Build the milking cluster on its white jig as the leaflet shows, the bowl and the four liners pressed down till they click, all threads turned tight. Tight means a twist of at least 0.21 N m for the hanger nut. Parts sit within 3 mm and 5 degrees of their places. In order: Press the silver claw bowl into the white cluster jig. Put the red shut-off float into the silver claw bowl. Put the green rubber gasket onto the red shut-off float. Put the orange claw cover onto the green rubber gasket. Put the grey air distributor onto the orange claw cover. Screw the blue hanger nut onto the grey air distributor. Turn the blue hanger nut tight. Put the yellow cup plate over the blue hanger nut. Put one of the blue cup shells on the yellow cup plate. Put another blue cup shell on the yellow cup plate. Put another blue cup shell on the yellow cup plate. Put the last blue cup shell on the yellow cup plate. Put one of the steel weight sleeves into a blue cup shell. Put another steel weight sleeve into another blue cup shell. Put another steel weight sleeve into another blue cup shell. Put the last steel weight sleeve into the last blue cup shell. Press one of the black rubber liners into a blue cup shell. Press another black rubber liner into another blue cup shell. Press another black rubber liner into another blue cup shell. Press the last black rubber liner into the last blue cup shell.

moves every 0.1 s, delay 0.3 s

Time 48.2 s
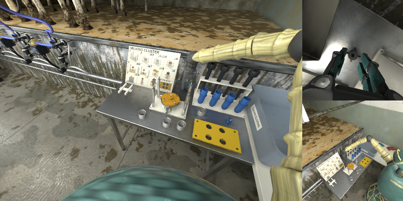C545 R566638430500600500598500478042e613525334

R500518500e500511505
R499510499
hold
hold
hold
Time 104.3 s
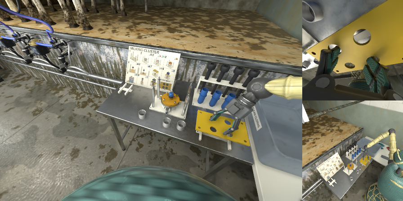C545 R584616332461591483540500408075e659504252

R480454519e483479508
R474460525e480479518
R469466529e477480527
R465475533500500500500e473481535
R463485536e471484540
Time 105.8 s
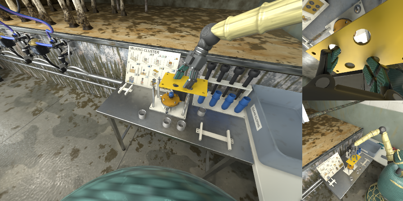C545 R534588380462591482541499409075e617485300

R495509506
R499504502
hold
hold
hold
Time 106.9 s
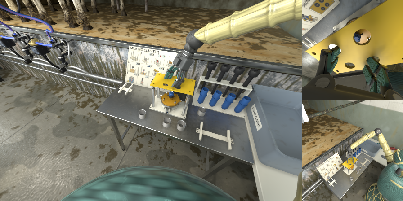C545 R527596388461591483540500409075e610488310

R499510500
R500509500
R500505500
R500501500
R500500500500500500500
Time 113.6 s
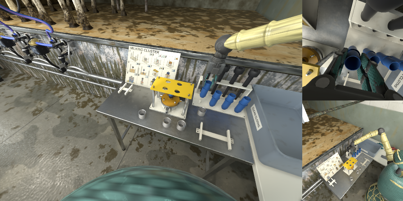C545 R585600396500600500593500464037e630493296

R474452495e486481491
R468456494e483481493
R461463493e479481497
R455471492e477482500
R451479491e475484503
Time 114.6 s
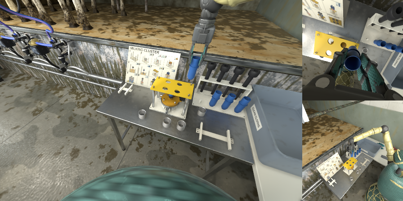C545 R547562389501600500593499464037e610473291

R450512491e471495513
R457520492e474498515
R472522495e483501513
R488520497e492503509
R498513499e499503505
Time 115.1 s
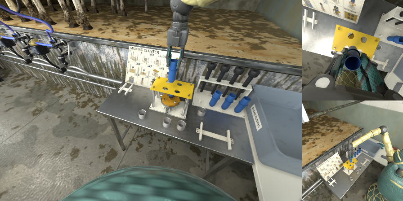C545 R520567384501600500593499464037e594469298

R500505500e501502502
hold
hold
hold
hold
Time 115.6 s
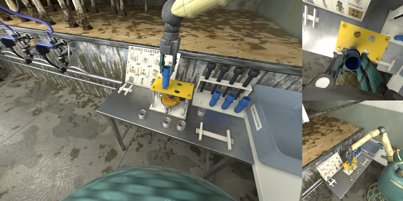C545 R517573384500600500593500464037e591470300

R500505499
R500510499
R500511499
R500510500
R500509500
R500509500
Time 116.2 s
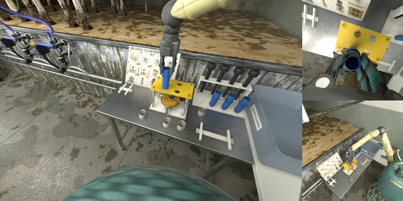C545 R517576383500600500593500464037e591471301

R500506500
hold
hold
R500500499500500499515
hold
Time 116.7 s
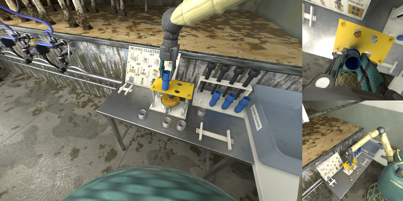C545 R517580383500600500593500464037e590471302

R499500500500500500500
hold
hold
hold
R500489500e503499497
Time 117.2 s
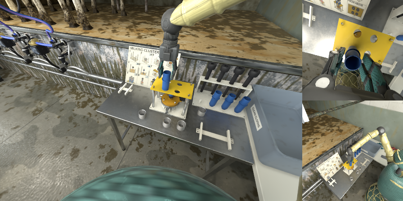C545 R517580383501600500593499464052e590471303

R501477500e506497492
R510468500e510495487
R520466501e516495483
R535479503e525500484
R547497503e532506487
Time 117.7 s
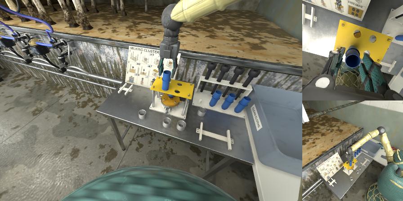C545 R518574383500600500593499464052e593470299

R552509504e534510489
R552514504e533512491
R550517503e531513492
R549519503e529513492
R550521504e528514492
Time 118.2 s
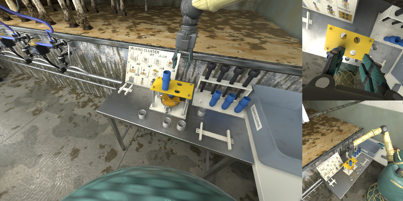C545 R540569385500600500593500464052e609473292

R549521504e528515493
R548521503e527516493
R548523503e525516493
R547524503e524517494
R546525504e523518494
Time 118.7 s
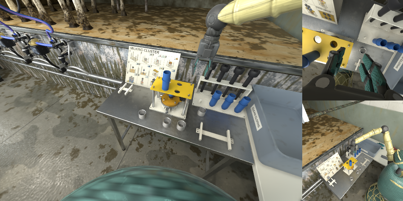C545 R567579386500600500593500464052e624482288

R545527503e522519496
R543530503
R537533503
R531536502
R519530501e511516503
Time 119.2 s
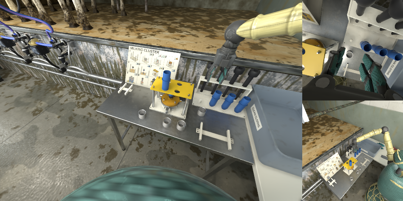C545 R592593388500600500593500464052e637492285

R509522500501500500500e507512504
R502511500
R499503500
hold
hold
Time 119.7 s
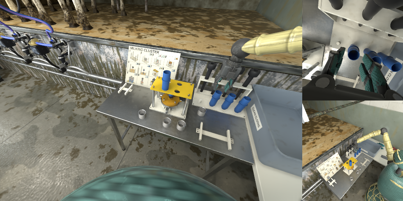C545 R604609388500600500593500464052e641498287

R500500500
hold
hold
hold
hold
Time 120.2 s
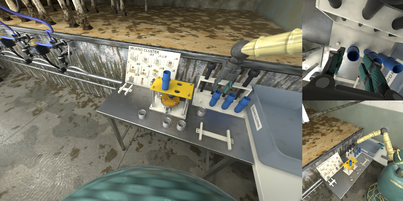C545 R604609389500600500593500464052e641498287

R501506500
R501513500
R501519500
R500521500e502508507
R499518499e502508507
R499513499e501506505
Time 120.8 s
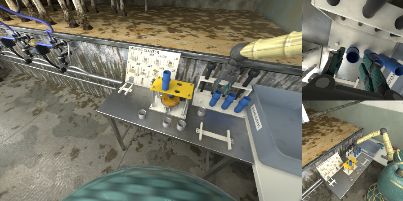C545 R604614389500600500593500464052e641500289

R500506500
R500502500
hold
hold
R499500499500500500479
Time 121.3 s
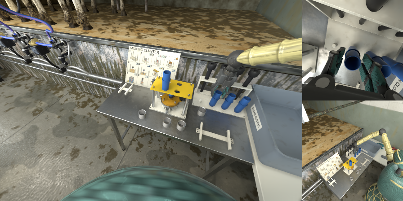C545 R605620389500600500593500464052e642502291

hold
R499499500
hold
R499494500
R500484500
R499471500500500500490
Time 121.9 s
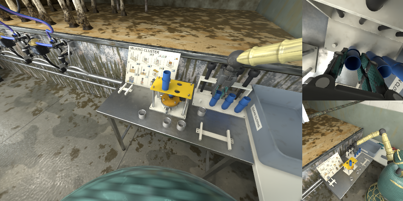C545 R604620389500600500593500464038e642502291

R498458500e499487486
R496451500e498485484
R494448501e495484486
R489448502e492483489
R484450503e489482493
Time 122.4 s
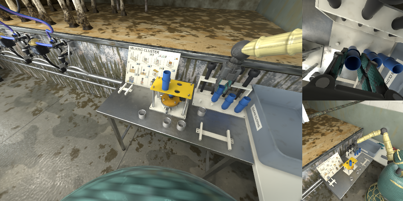C545 R604604389500600500593500464037e641497285

R477454503e485481497
R470457504e481481501
R464463504e478482505
R458469506e476483509
R454477506e474485513
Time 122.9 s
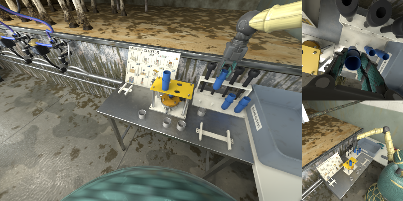C545 R594578390500600500593500464037e635487282

R451484507e472487515
R449490507e471489517
R448495507e470490519
R447499507e470491520
R448501506e469493520
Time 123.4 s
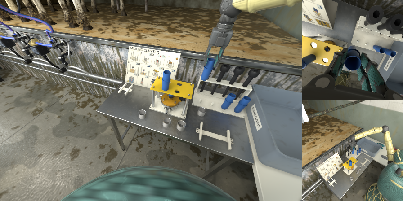C545 R569567394500600500593500464037e620479289

R448501506e468495520
R448502507e467496520
R449505507e467497520
R451507506e468499519
R461509505e474501516
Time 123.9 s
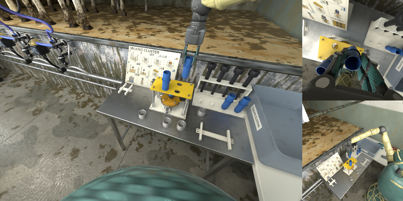C545 R541567398500600500593500464037e602475300

R475511503e484503512
R487510501e492503507
R496505500e498501503
R499501500e500500501
Re500500501
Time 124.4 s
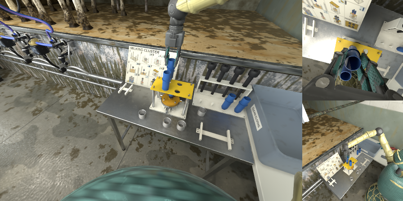C545 R524572400500600500593500464037e591475308

hold
hold
hold
R500506499
R501511499
R501512499
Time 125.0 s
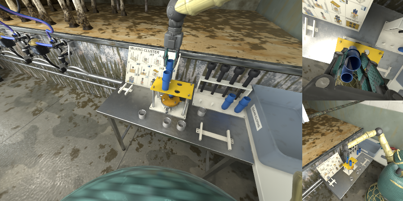C545 R523573400500600500593500464037e590476308

R500509500
R500509500500500499500
R499509500e500504505
R499506500e502504503
Re501502501
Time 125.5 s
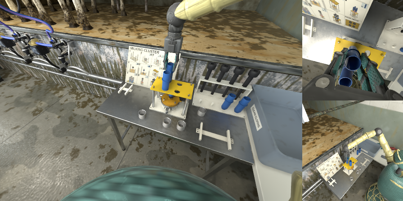C545 R524578400500600500593500464037e590477310

hold
hold
R500500500500500500514
R500500500
hold
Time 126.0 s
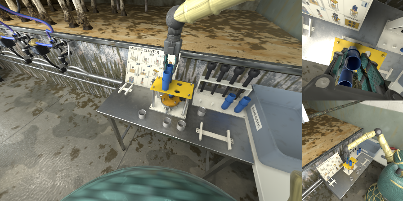C545 R524580400501600500593499464037e590478311

hold
hold
hold
R500489499
R501477499
R505464499
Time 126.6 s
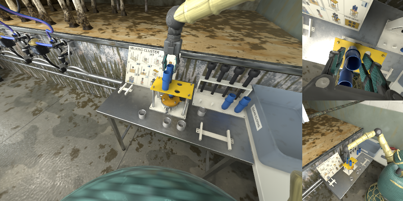C545 R524580400501600500593499464052e590478311

R513461498e511492484
R529476495e523497483
R545496492e532501483
R551513491e535506484
R549520491e534509486
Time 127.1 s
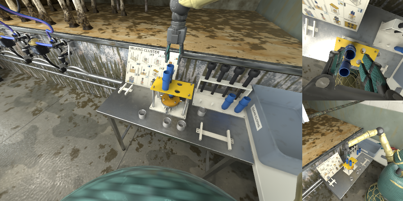C545 R530565399501600500593500464052e596474303

R546524491e532510488
R546524492e531510488
R547524491e531512488
R547524491
R547524491
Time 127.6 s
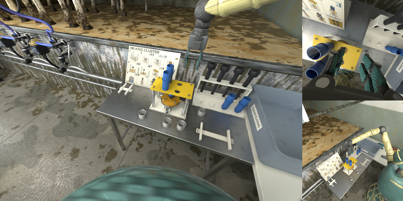C545 R556575394500600500593500464052e613478295

R546524491500500500500e529514487
R546524491e530517487
R548524492e528517487
R547524492e526517486
R546523491e525517486
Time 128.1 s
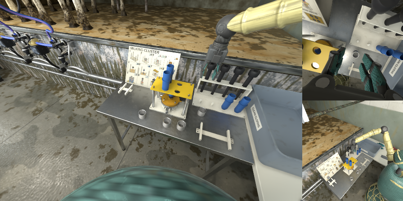C545 R582588389500600500593500464052e630486288

R546524491e524517486
R546523492e523517486
R545523492e522518487
R542521492e520517487
R532516494e514513491
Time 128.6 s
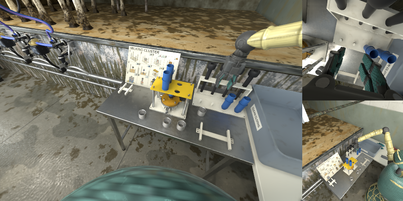C545 R607601384500600500593500464052e643496280

R520510496
R510505498
hold
R500500500
hold
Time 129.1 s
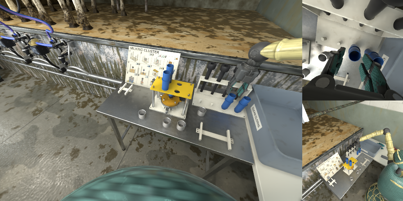C545 R622609381500600500593500464052e650502275

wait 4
R499499500
hold
hold
hold
R501505500
R502512500
R501518499
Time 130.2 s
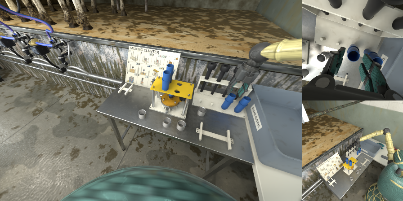C545 R622609381500600500593500464052e650502275

R500521499e503508506
R500518500
R500513500
R499507499
hold
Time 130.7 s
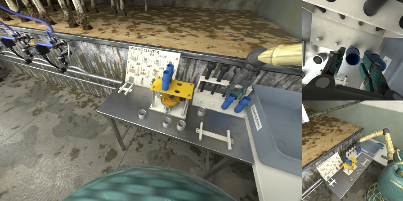C545 R623617381500600500593500464052e651505278

R499499500
hold
R499500500500500500480
hold
hold
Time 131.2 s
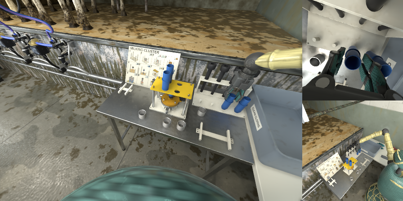C545 R623620381500600500593500464052e651505279

hold
R500498500
R500489500
R499478500500500500490
R498464500e499490488
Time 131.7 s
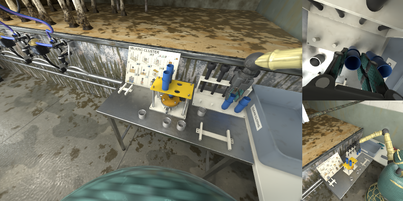C545 R623620381500600500593500464038e651505279

R496454500e498488485
R491450499e495484486
R484451499e491481490
R475453499e488479493
R469458498e485480497
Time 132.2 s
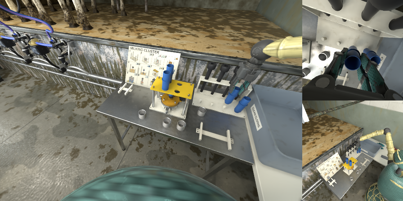C545 R621601381500600500593500464037e650499272

R462464498e482480500
R457470497e481480502
R453476497e480481505
R451481496e479482507
R450485497e478483509
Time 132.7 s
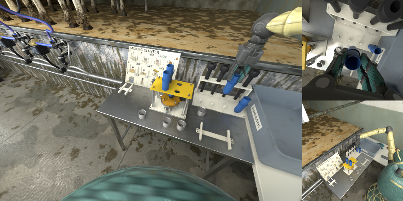C545 R604580380500600500593500464037e641488271

R450487497e477483510
R448490497e476484512
R448492496e475485512
R448493496e473486513
R448494497e472487513
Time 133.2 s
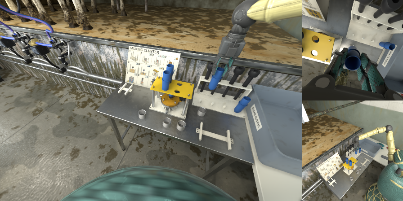C545 R577572379501600500593499464037e629479276

R447495497e471488514
R448497497e471488515
R450499497e471490515
R454502498e472492515
R466506499e479496513
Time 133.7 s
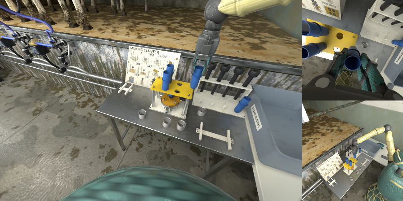C545 R550569377501600500593499464037e613471284

R479508500e487499510
R491506500e495501506
R498503500
R500500500
hold
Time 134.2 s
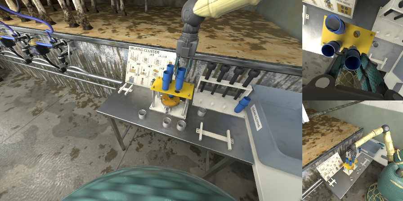C545 R534572377500600500593500464037e603469290

hold
R500505500
R501511499500500501500
R501512499
R501510500
R500509500
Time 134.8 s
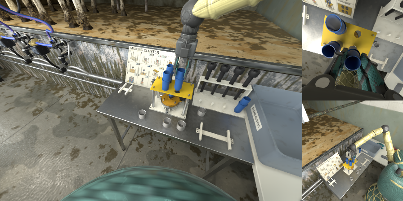C545 R534574377500600500593500464037e603469291

R499509500
R500506500
R500502500
hold
hold
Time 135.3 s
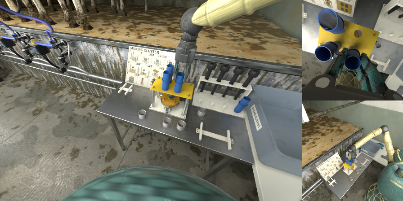C545 R534580377499600500593501464037e603470292

R499500500500500500515
hold
hold
hold
hold
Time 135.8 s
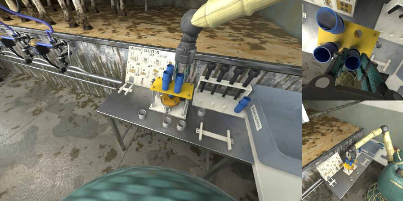C545 R534580377499600500593501464052e603470293

hold
R500489500e504500495
R502477500e506497490
R512468499e511496484
R524468499e518497480
R539482499e526504480
R549499499e531510482
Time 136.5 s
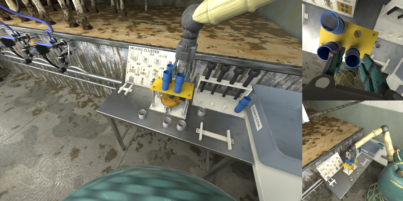C545 R535573377499600500593501464052e605469289

R553510500e533513485
R553514500500500499500e532514486
R552517499e530515487
R551519498e529517487
R551520499e528517488
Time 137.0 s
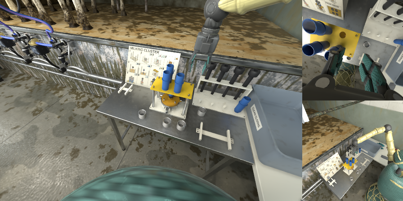C545 R558569376498600500593502464052e622474279

R551520499e527518488
R551521499e526518488
R550521499e524519489
R550521500e523519489
R550522500e522519490
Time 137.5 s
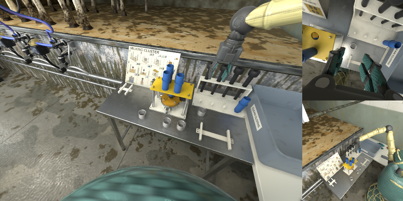C545 R586580375499600500593501464052e637484272

R550522499e521520490
R549522499e520520490
R548523499e519521492
R548524500e518521493
R546526499e516520494
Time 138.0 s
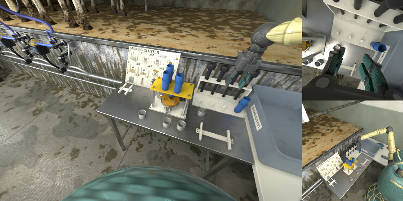C545 R613592375499600500593501464052e650496266

R542526499e513519496
R529523499e509514499
R517517500e506510501
R507509500500500498500e502504502
R502503500
